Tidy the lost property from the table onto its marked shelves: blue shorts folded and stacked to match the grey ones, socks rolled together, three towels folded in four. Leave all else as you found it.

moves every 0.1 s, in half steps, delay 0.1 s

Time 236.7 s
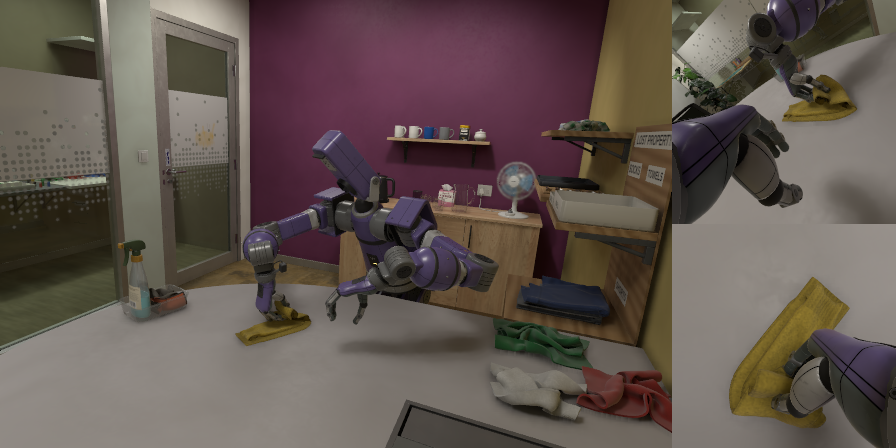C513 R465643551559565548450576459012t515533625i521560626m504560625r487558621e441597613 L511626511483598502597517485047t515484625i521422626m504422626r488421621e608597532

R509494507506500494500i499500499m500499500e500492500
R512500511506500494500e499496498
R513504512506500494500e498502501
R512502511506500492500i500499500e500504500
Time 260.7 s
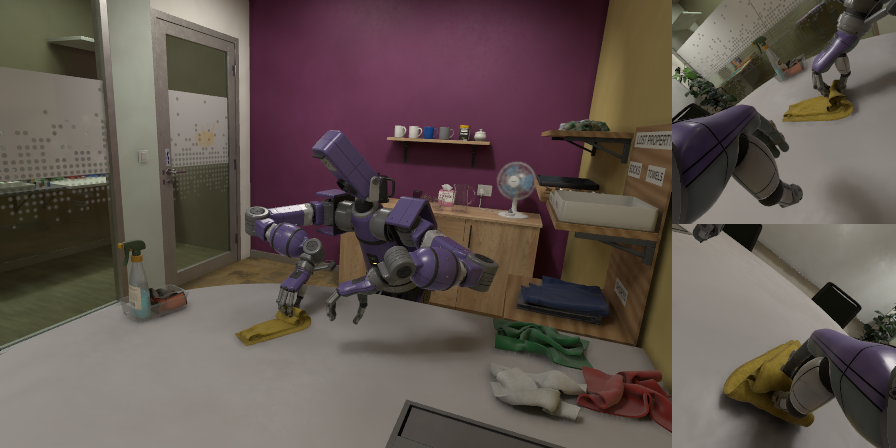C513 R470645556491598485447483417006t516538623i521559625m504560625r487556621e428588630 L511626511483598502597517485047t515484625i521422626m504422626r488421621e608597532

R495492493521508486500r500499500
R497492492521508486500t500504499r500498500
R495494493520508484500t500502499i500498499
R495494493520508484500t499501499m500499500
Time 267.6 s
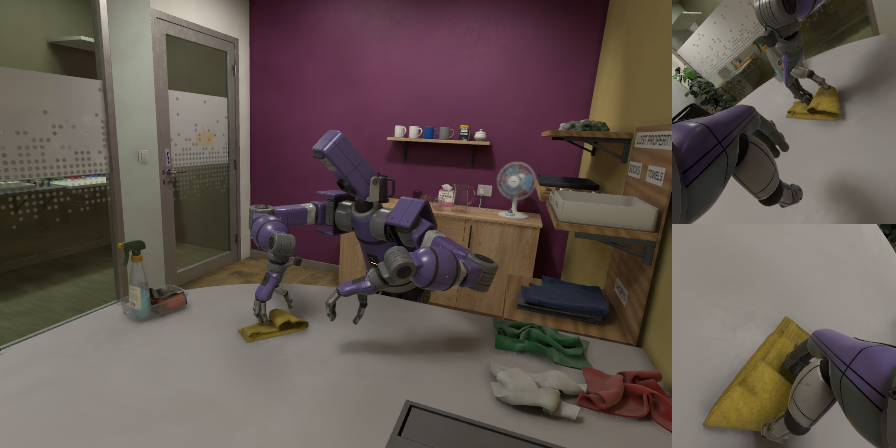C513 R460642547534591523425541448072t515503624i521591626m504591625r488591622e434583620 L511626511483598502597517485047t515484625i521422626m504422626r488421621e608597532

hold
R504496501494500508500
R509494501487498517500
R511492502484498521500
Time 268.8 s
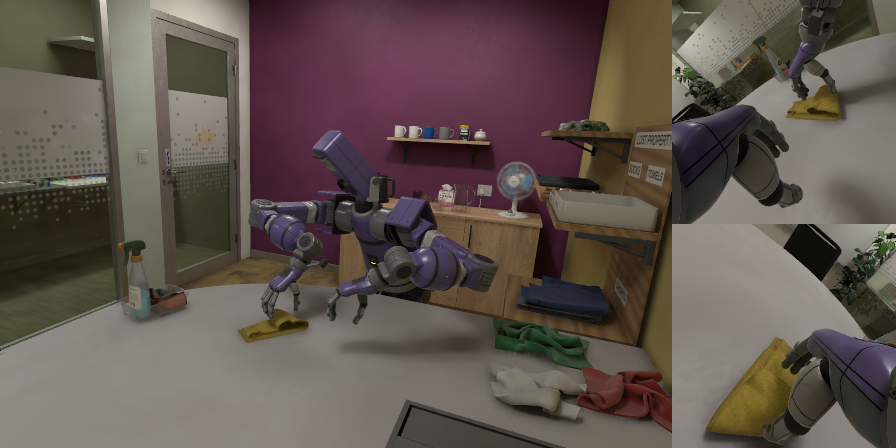C513 R464640548498600499420498441074t515502624i521592626m504592625r488592622e435578619 L511626511483598502597517485047t515484625i521422626m504422626r488421621e608597532

R515514512481498524500
R512512511482498521500e515504482
R512512511484498521500t500501500i500499500m500499500r500499500
R512512511483498523500
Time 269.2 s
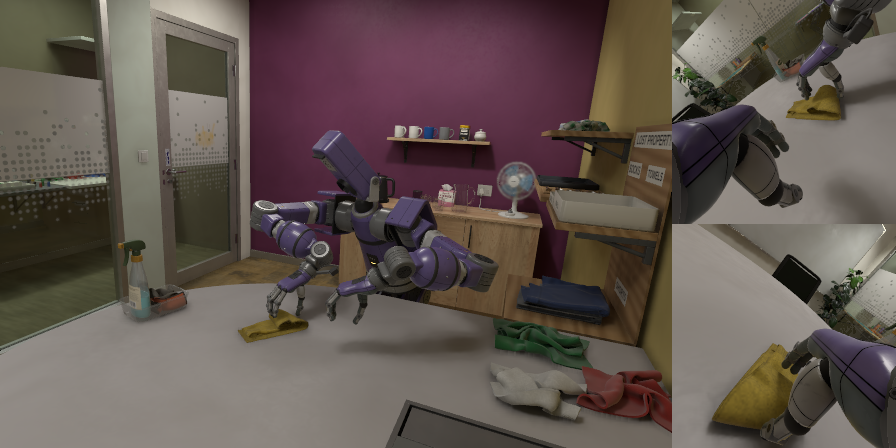C513 R466643549481597485423476441074t515502624i521592626m504592625r488592622e437579616 L511626511483598502597517485047t515484625i521422626m504422626r488421621e608597532

R514514510483496523500
R512514511483496523500
R512514509484498521500t500502500i500498500m500498500r500498500
R506510504489498512500t500505501i500499500m500499500
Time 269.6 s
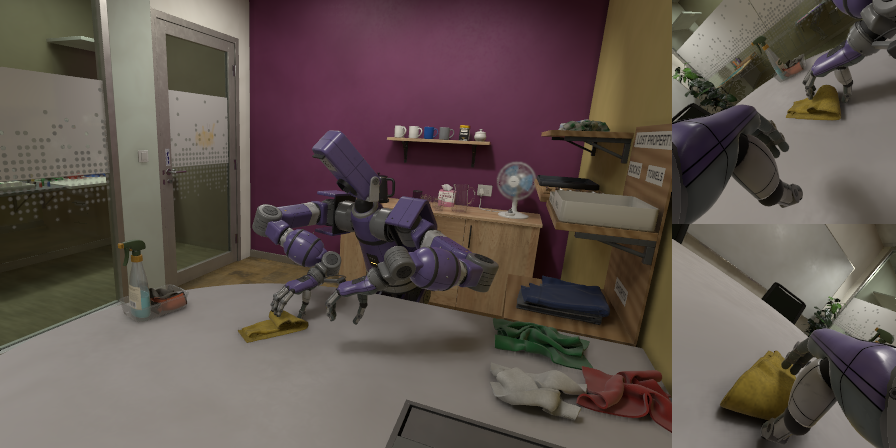C513 R469645551466590472430456443073t515503624i521591626m504591625r488591622e441583611 L511626511483598502597517485047t515484625i521422626m504422626r488421621e608597532

R500504500496500506500t501511500i500496500m500497500r500496500
R497506499t501520499i500490500m500494499
R497504497t501524497i500487499m500492499r500496500
R497502497t501524496i500484499m500490499r500492500e503492497
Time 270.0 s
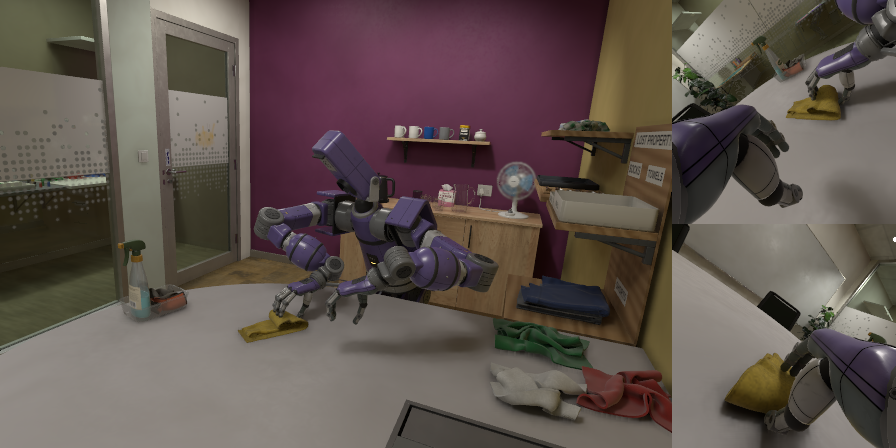C513 R469646551462587469432451445051t515518624i521583626m504586625r488587622e443585609 L511626511483598502597517485047t515484625i521422626m504422626r488421621e608597532

R495502498498500501500t499489501i500501500m500498501r500496500e500494500
R497502497t499482502r500498500
R497504497t499485502i500504500m500498501r500497500
R497504497501500502500t500495500i500501500m500498500r500498500
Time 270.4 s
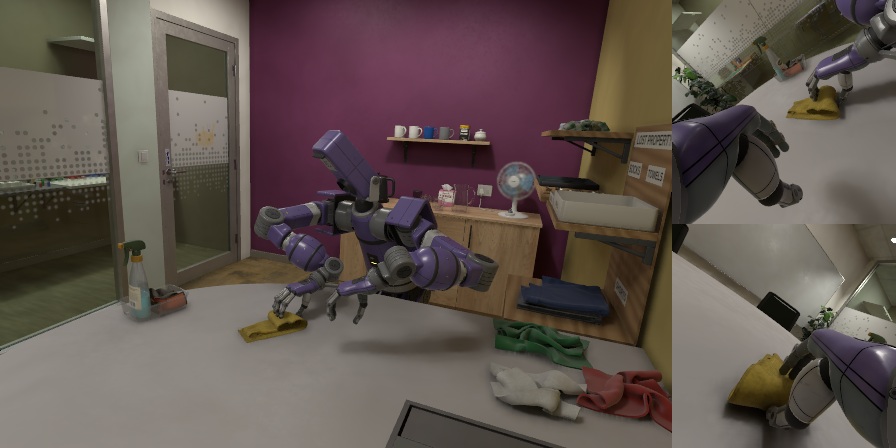C513 R468647550462587468433450445050t515516624i521580625m504582625r488582622e443584609 L511626511483598502597517485047t515484625i521422626m504422626r488421621e608597533

Rt500501500i500497500r500498500
R495504498t500504500m500499500r500494500
R495504498498500501500t501512499i500494500m500497500
R495504498t501520496i500489498m500494498r500495500
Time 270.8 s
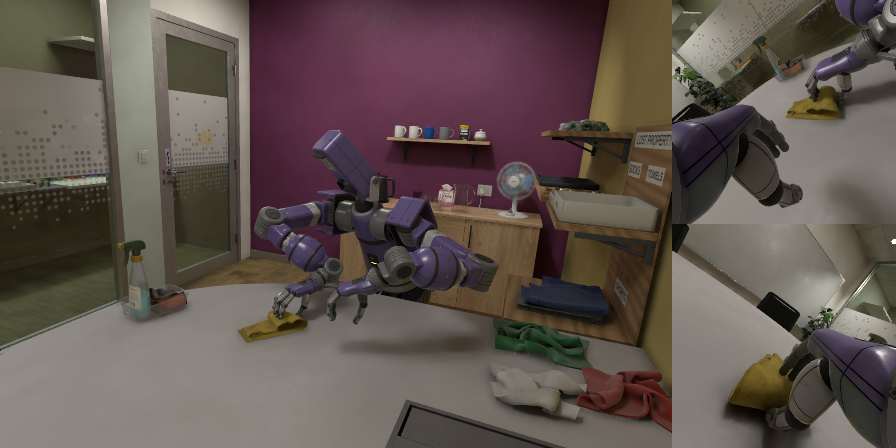C513 R467647550461587469433450445045t515518624i521578625m504579625r488577622e443584609 L511626511483598502597517485047t515484625i521422626m504422626r488421621e608597533

R497504497499500503500t502529492i500484497m500490498r500496500
R497502497i500486497m500491498r500495500
R497502497t501510498i500492499m500493500r500494500
R497502497t500501501i500495500r500493500
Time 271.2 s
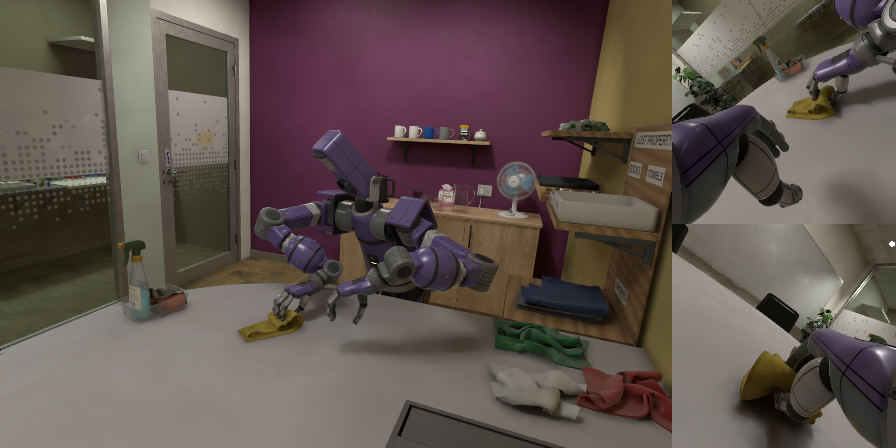C513 R467648549460586468434449446011t516541619i521565624m504569624r488572622e443585609 L511626511483598502597517485047t515484625i521422626m504422626r488421621e608597533

R497502497498500501500t500499501i500496500r500494500
R497502497t500498501i500498500r500495500
R497504497t500498501m500498500r500496500
Rt499498501
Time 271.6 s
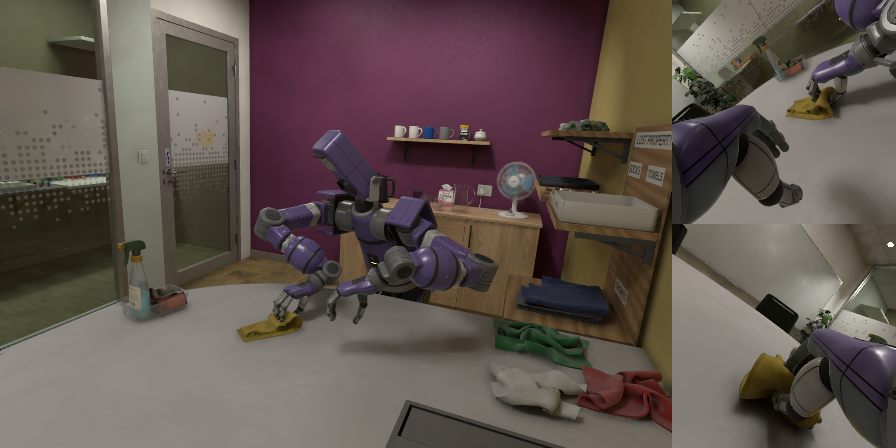C513 R466648549460586467434448446014t516537622i521565625m504567624r488565622e443585609 L511626511483598502597517485047t515484625i521422626m504422626r488421621e608597533

R497504499t499501500i499498499
R497504497499500503500t500509498i499494499m500497500r500498499
R495504498t501516495i499490498m500495499
R497504497t503525489i500484495m500491497
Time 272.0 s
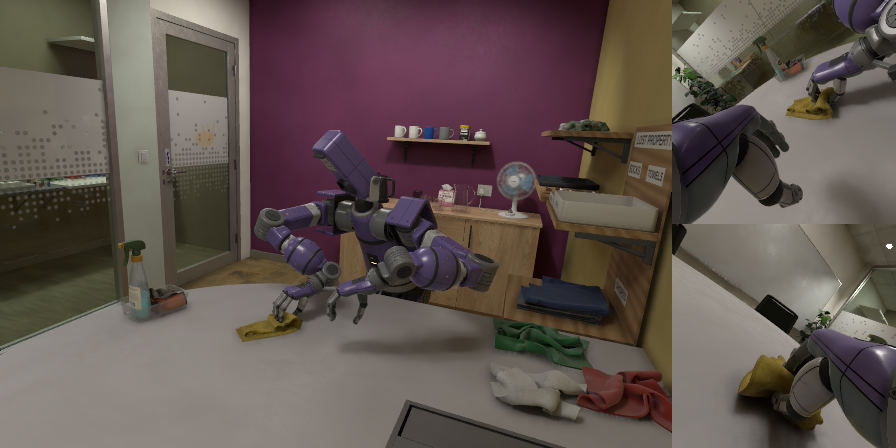C513 R465649548459585467434447446012t516537622i520564624m504565624r488563622e443586609 L511626511483598502597517485047t515484625i521422626m504422626r488421621e608597533

R497502497r500497500
R497502499t502519492i500486495m500493498
Rt501515494i499488496
Rt501513495i499489497m500494499r500497500
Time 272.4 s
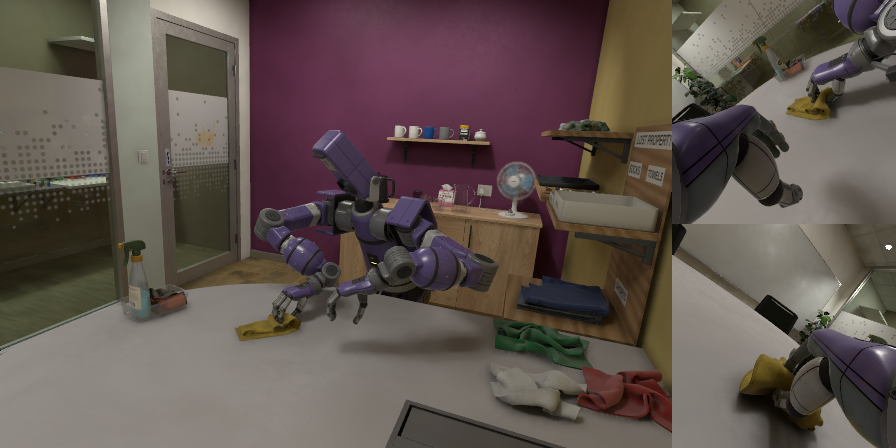C513 R465649548459585467434447446009t517539622i521563625m504564624r487562622e443586609 L511626511483598502597517485047t515484625i521422626m504422626r488421621e608597533

Rt500511496i499491497m500495499
Rt500508497i500492498m500496499
Rt500506498i500493498r500497499
Rt500504499i500495499m500497499
Rt499503499m500498499
Rt499503499i500496499
hold
R497496499504502494500t500505499i500495499
R497488497510504486500t500507498i500494498m501497499e489482510
R494484496513504483500t500509497i500493498e486476514
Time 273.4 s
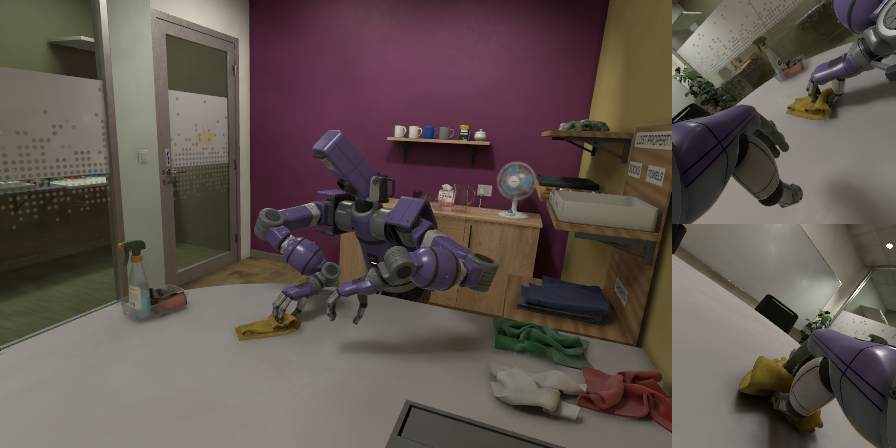C513 R465649548460586468433449446011t516536623i521563625m504563625r487559622e443586610 L511626511483598502597517485047t515484625i521422626m504422626r488421621e608597533

R494482496513504483500e488476513
R494482496513504483500t500510497i499494498m500497499e486482515
R496482495515504482500
R494486496516504479500
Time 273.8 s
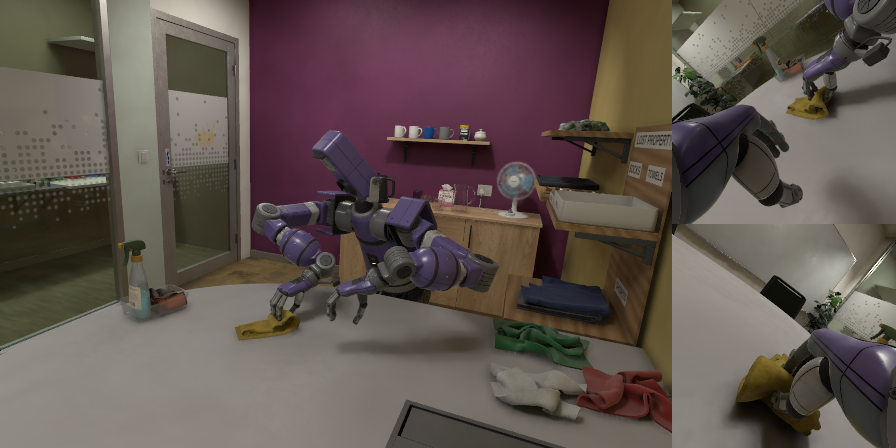C513 R464645547471593477426463444010t516537623i521562625m504562624r487559622e440581612 L511626511483598502597517485047t515484625i521422626m504422626r488421621e608597532

R492490494515504478500
R490492495517506477500t500509497
R492492494517504475500t500508498i500495499
R492492494517504475500m500498500
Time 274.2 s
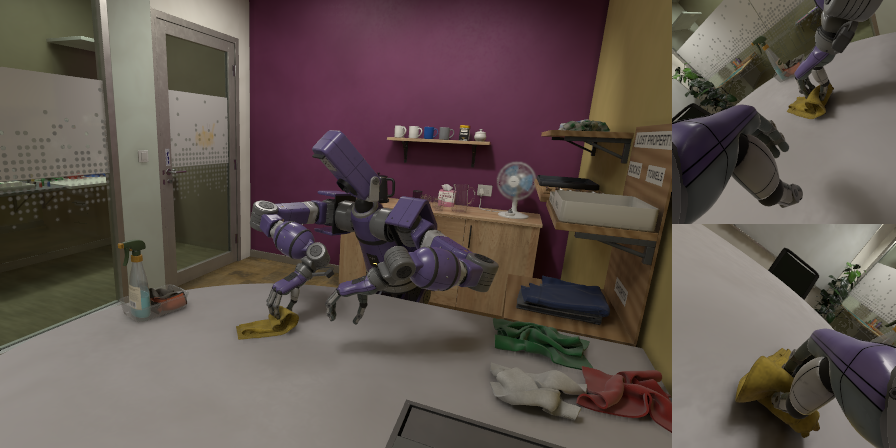C513 R463643547486598490419483444010t516537623i521561625m504562624r487559622e437579616 L511626511483598502597517485047t515484625i521422626m504422626r488421621e608597532

R492492494517504475500t500507498e494492508
R492492494517506475500r500498500e494492508
R489492493517506475500t500505498i500496499e496496506
R492492494517504475500t499503499i500497500
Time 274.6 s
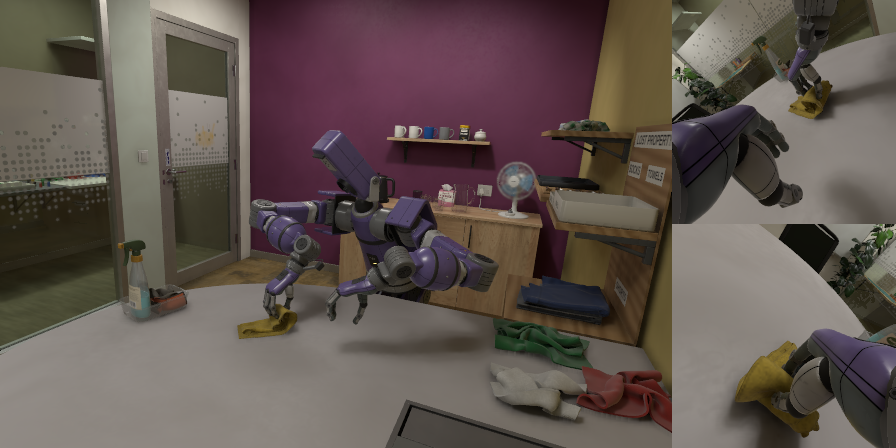C513 R462642546504600502416505446010t516536624i521561625m504562625r487559622e436578618 L511626511483598502597517485047t515484625i521422626m504422626r488421621e608597533

R492492494517504475500t499502500i500498500m500499500
R492496494515504476500i500499500
R492500494513504476500t499503499
R492502496513504476500r500498500
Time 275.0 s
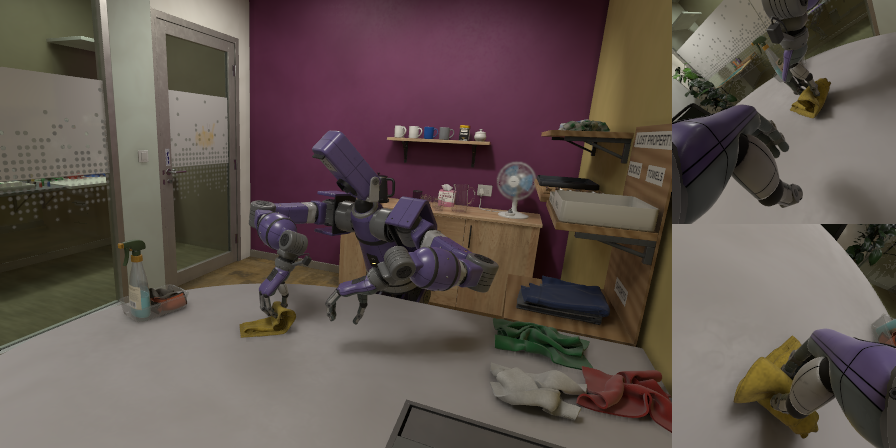C513 R461640545523596514418527450012t516534625i521561626m504562625r487557622e435579618 L511626511483598502597517485047t515484625i521422626m504422626r488421621e608597532

R492502496515504476500t499502499
R492502496515502476500
R492502496515502476500
R492502496513504476500
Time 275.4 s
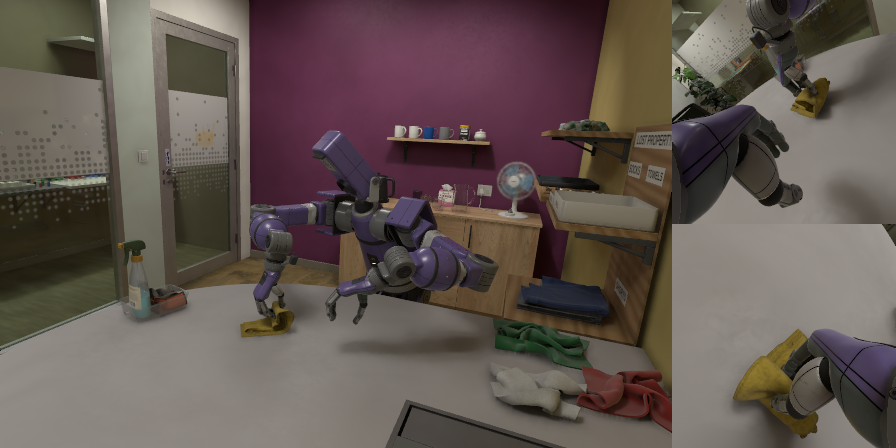C513 R460640545541589523423546456013t516533624i521562626m504561625r487556622e436582617 L511626511483598502597517485047t515484625i521422626m504422626r488421621e608597532

R492502496513504476500
R492502496515504476500
R492502496514504478500
R497502497507502485500
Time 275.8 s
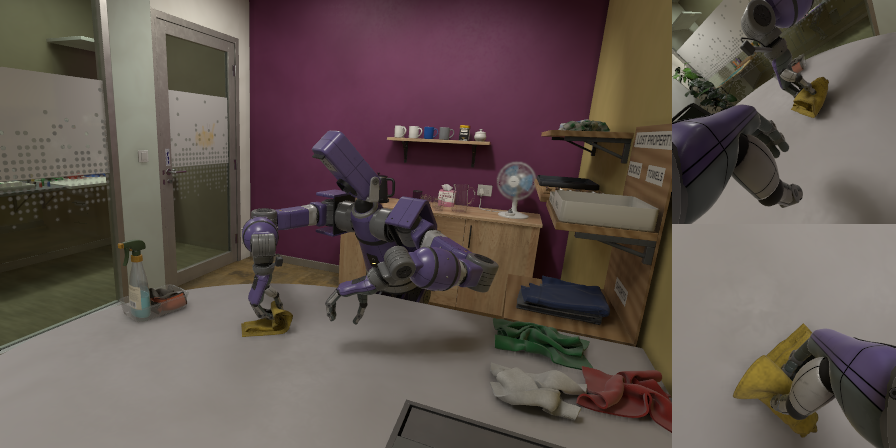C513 R459640544556577530432564464013t516533624i521561626m504561625r487556622e438585614 L511626511483599502597517485047t515484625i521422626m504422626r488421621e608597532

Rt500502500
R500500500500500500500
hold
hold
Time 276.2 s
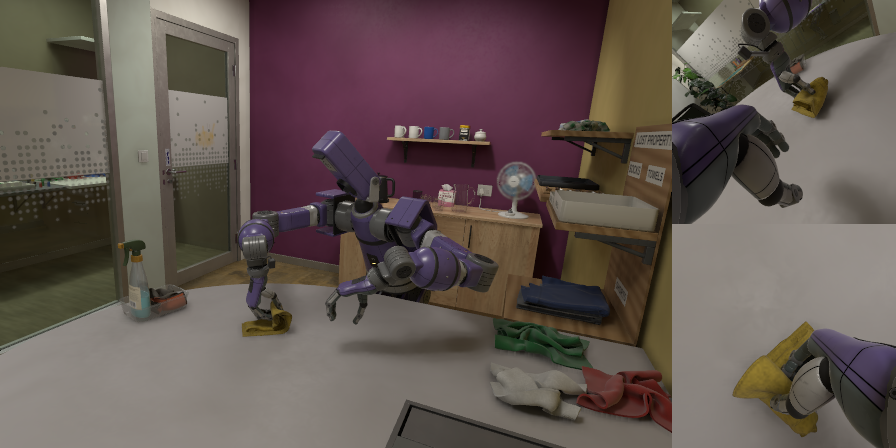C513 R458640544562572532436569467013t516533625i521561626m504561625r487556622e439587613 L511626511483598502597517485047t515484625i521422626m504422626r488421621e608597532

R496502499501508497500
R491504499504516494500
R489506498506522492500e501502502
R489508498503522490500e497502503
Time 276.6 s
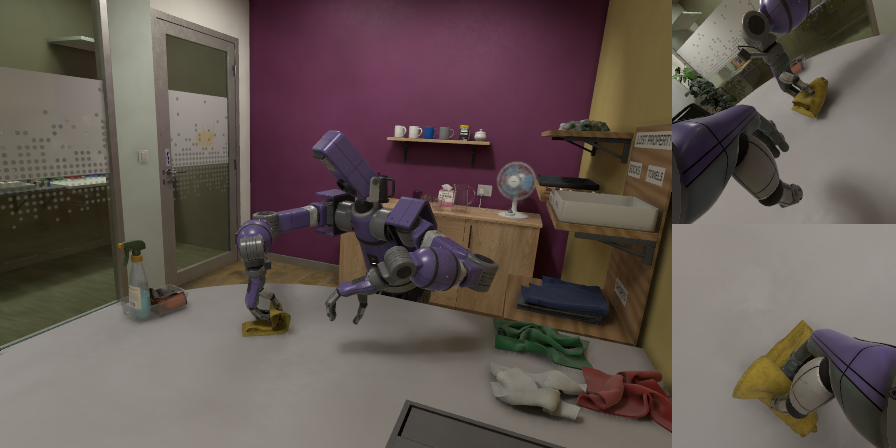C513 R457641544566570528436572473013t516533625i521561626m504561625r487556622e439587613 L511626511483598502597517485047t515484625i521422626m504422626r488421621e608597532

R489508498
R489510498501504497500
R488510496
R488510496
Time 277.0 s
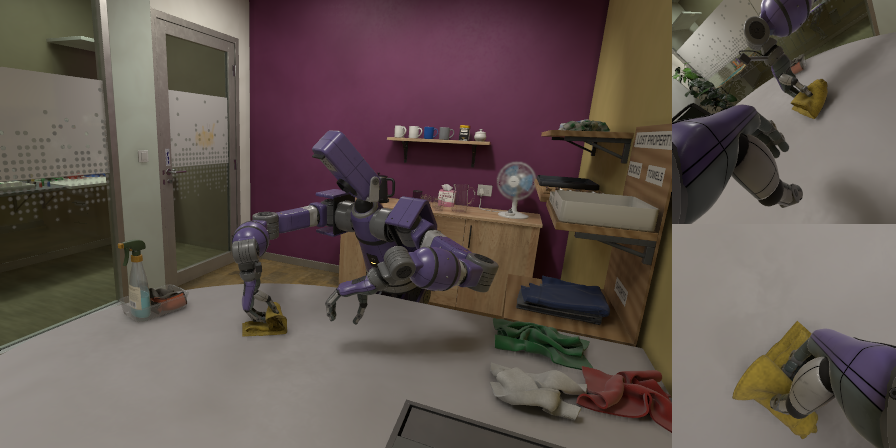C513 R455643543571567523437575479013t516533625i521561626m504561625r487556622e439588613 L511626511483598502597517485047t515484625i521422626m504422626r488421621e608597532

R488510496
R490510497499500503500t499502499
R490506497497500510500r501501500
R493502498495500515500t499500500i500501500m500501501r501504500
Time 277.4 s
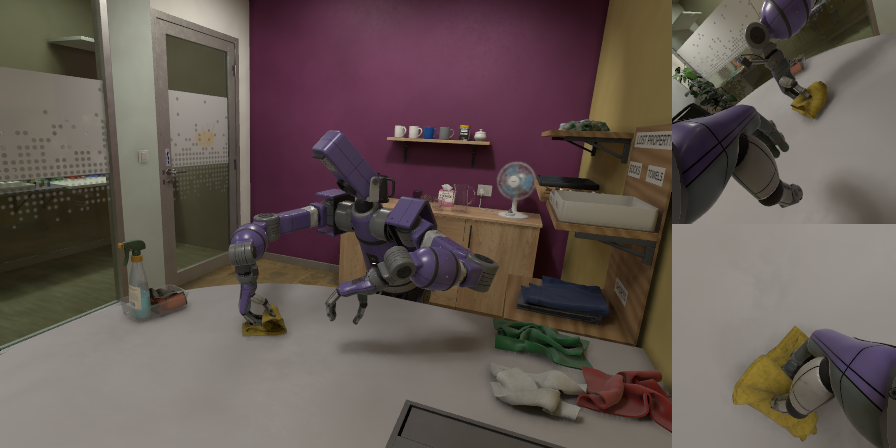C513 R453645542570568523436574479013t515533625i521561626m504561625r487556622e440589612 L511626511483598502597517485047t515484625i521422626m504422626r488421621e608597532

R495498498493500517500t500497500i500503500m500503500r500508499
R496498499494500519500t500498500i500501500m500501500r500506499
R496498499494500519500t500496500i500503500m500503500r500506500
R495500498492500520500i500501500m500501500r500502500
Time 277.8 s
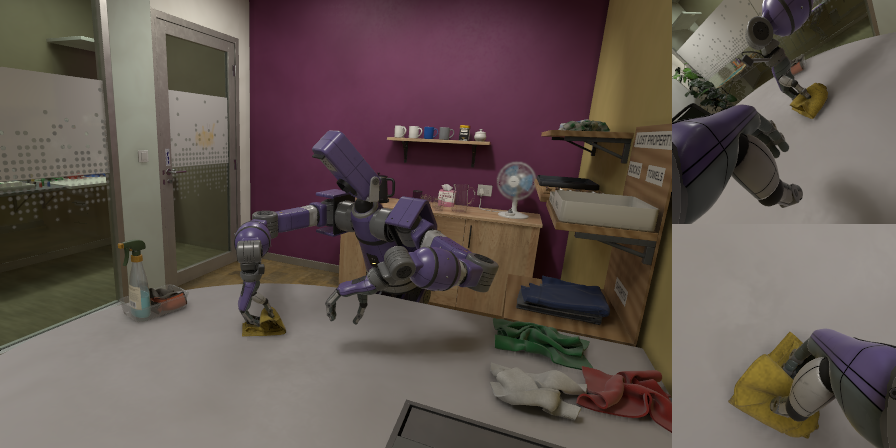C513 R451645542560577520427563476018t515530625i521564626m504563625r487563621e439587614 L511626511483598502597517485047t515484625i521422626m504422626r488421621e608597532

R497500497492500520500t500495499i500503500m500504500r500504500
R497500499494500519500t500499500i500501500m500501500r500501500
R496498499495500521500t500497500i500504500m500504500r500504500
R495498498494500519500t500499500i500502500m500502500r500502500
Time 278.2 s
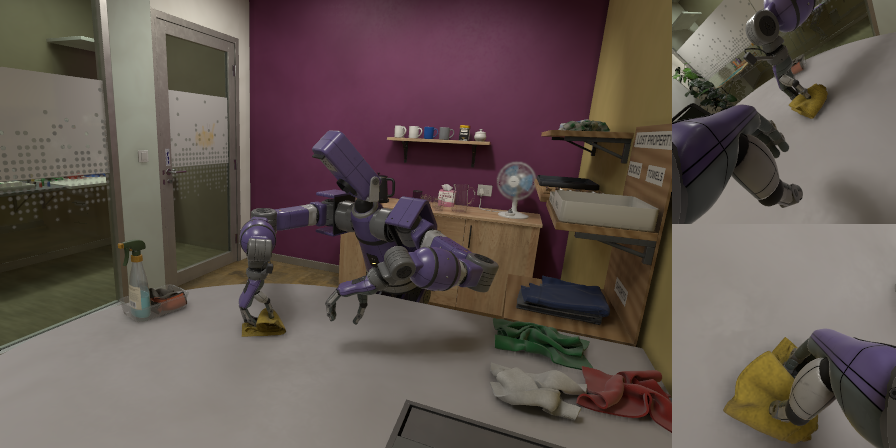C513 R450645541548586516418551473025t515526624i521566626m504566625r488567622e437585616 L511626511483598502597517485047t515484625i521422626m504422626r488421621e608597532

R495498498494500519500t500498500i500504500m500504500r500504500
R496500499493500517500i500501500m500501500r500501500
R496500499493500517500t500497500i500503500m500503500r500503500
R495498498493500517500t500499500i500501500m500501500r500501500e500484500
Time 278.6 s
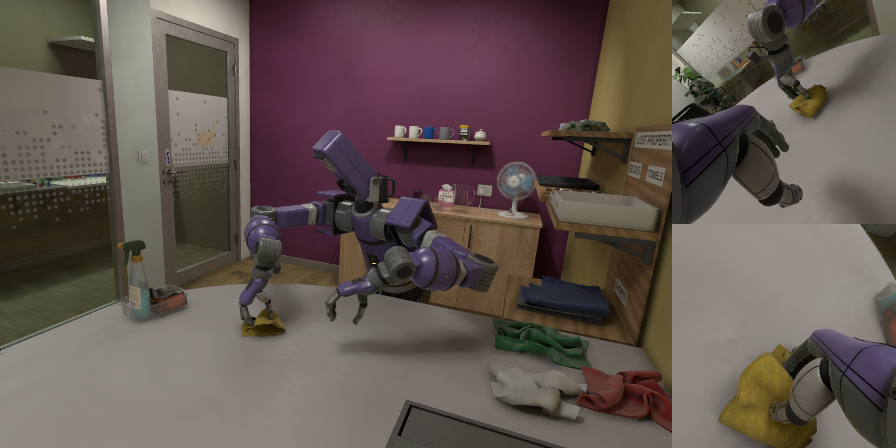C513 R448645541536593512412538471031t515524625i521570626m504570626r487570622e437583616 L511626511483598502597517485047t515484625i521422626m504422626r488421621e608597532

R495498498493500517500t500497500i500503500m500503500r500503500
R495498498495500517500t501499500i500501500m500501500r500501500
R497498499499500504500t501497500i500504500m500504500r500504500
R500496500505500490500t500499500i500501500m500501500r500501500
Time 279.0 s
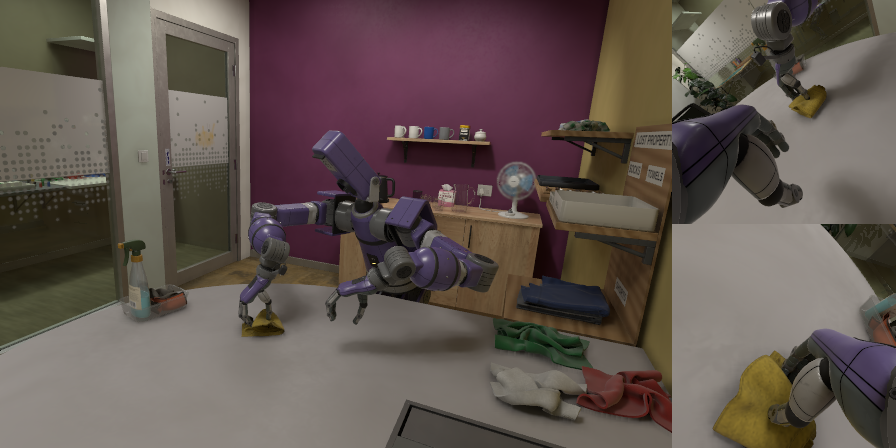C513 R447645540524597508408526469036t515521625i521572626m504572626r487573622e437581616 L511626511483598502597517485047t515484625i521422626m504422626r488421621e608597532

R501496502506500481500t500496500i500504500m500504500r500504500
R501494502505500479500t500499500i500501500m500501500r500501500
R502494499507500478500t500496500i500504500m500504500r500504500
R502494499508500480500t500499500i500501500m500501500r500501500
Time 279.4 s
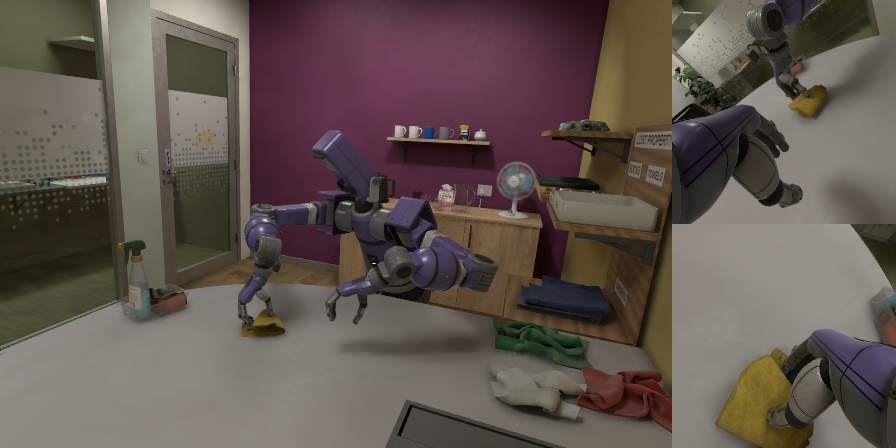C513 R447643541537592512413539471042t515518625i521575626m504576626r487576622e436582617 L511626511483598502597517485047t515484625i521422626m504422626r488421621e608597532

R502496499506500481500t500495500i500505500m500504500r500505500
R503496501506500481500t500499500i500501500m500501500r500501500
R503496503t500494500i500505500m500506500r500506500
R505496502500500500500t500499500i500501500m500501500r500501500
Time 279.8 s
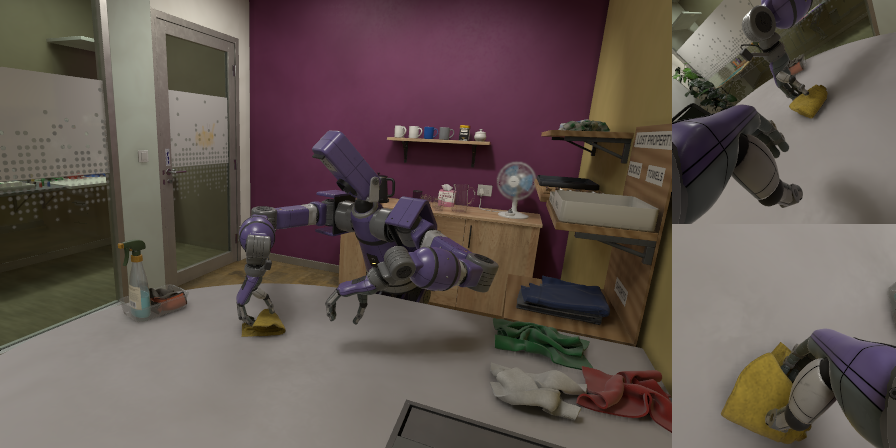C513 R448642541550585516419552473048t515515625i521579626m504579626r487579622e437583615 L511626511483598502597517485047t515484625i521422626m504422626r488421621e608597532

R507498502498500507500t500494500i500506500m500506500r500506500
R507498502498500507500t500498500i500501500m500501500r500501500
R508498504498500507500t500493500i500506500m500506500r500506500
R508498504498500507500t500498500i500502500m500501500r500501500
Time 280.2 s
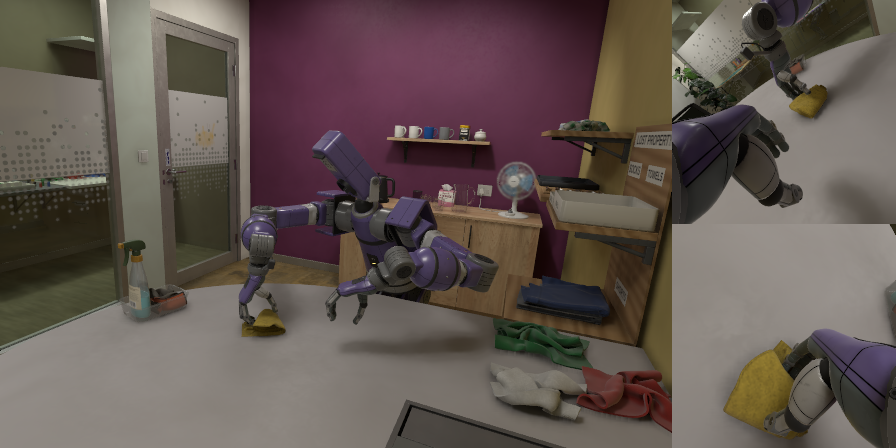C513 R450642541546587515417549472057t515511625i521583626m504583626r487584622e437583616 L511626511483598502597517485047t515484625i521422626m504422626r488421621e608597532

R507498502498500507500t500493500i500507500m500507500r500507500
R507498502498500507500
hold
hold
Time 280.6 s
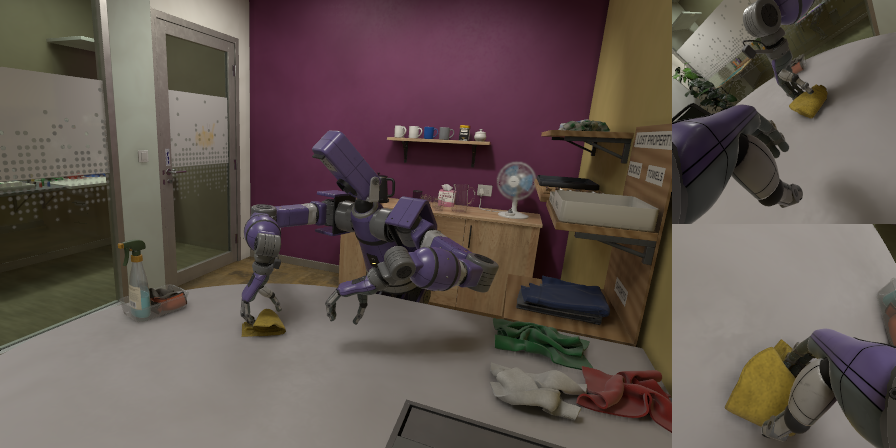C513 R451642542542590514415544472071t514504625i521590626m504590626r487590622e437582616 L511626511483598502597517485047t515484625i521422626m504422626r488421621e608597532

hold
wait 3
R502496499495502510500
R504492501493504522500i500501500m500501500r500501500
R506490500490506527500e505472496
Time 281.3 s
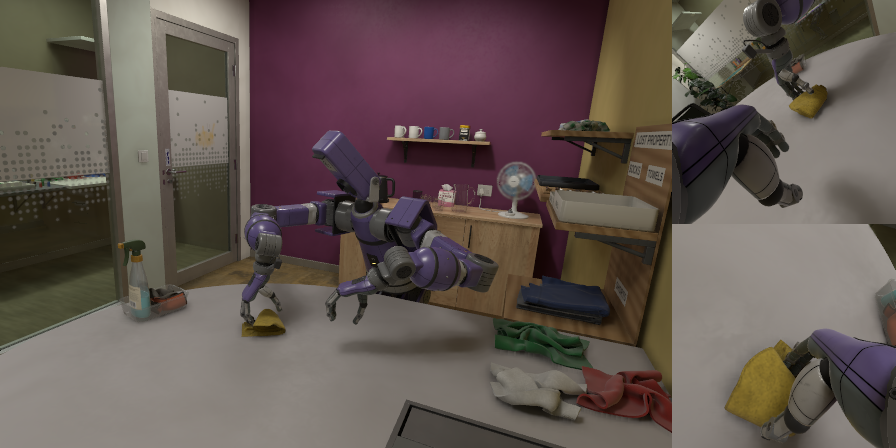C513 R451641542539591513413541472072t515503625i521590626m504591626r487591622e437581616 L511626511483598502597517485047t515484625i521422626m504422626r488421621e608597532

R506492500491504529500t500499500e508474493
R506492500493504528500
R506494500492506526500
R506492500492506526500
